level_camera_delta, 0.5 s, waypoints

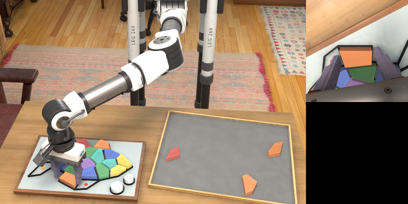R -244 904 856, 0 100 0, -94 0 33, 58. Base. Camera 946, 0 60 80, 100 0 0

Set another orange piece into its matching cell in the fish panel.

R560470500501500500490 B499500500
